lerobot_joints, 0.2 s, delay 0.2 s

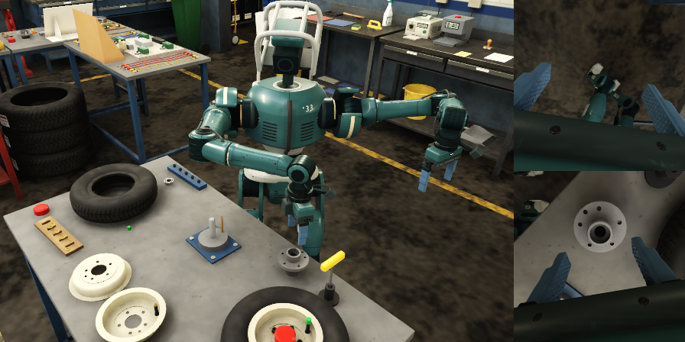R joints 97 11 -93 76 -83 90 -38, 497 -1 158, 0 0 -100, 97 23 0, 74. L joints 144 80 -127 106 -77 104 -124, 373 428 245, 0 0 -100, 52 -85 0, 110. Torso joints 412. Base. Camera 1402 -141 922, -85 2 -53, 2 100 1
{"right_j1.pos": 96.7, "right_j2.pos": 10.5, "right_j3.pos": -92.5, "right_j4.pos": 76.5, "right_j5.pos": -83.2, "right_j6.pos": 90.4, "right_j7.pos": -37.7, "right_grip.pos": 67, "left_j1.pos": 144.1, "left_j2.pos": 79.8, "left_j3.pos": -126.8, "left_j4.pos": 105.9, "left_j5.pos": -77.2, "left_j6.pos": 103.8, "left_j7.pos": -123.9, "left_grip.pos": 100, "t1.pos": 412.1, "forward.pos": 0.0, "left.pos": 0.0, "turn_left.pos": 0.0}

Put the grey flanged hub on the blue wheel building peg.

{"right_j1.pos": 93.6, "right_j2.pos": 10.1, "right_j3.pos": -94.9, "right_j4.pos": 76.7, "right_j5.pos": -85.8, "right_j6.pos": 86.8, "right_j7.pos": -27.6, "right_grip.pos": 58, "left_j1.pos": 144.1, "left_j2.pos": 79.8, "left_j3.pos": -126.8, "left_j4.pos": 105.9, "left_j5.pos": -77.2, "left_j6.pos": 103.8, "left_j7.pos": -123.9, "left_grip.pos": 100, "t1.pos": 412.2, "forward.pos": -0.1, "left.pos": 0.2, "turn_left.pos": 0.0}
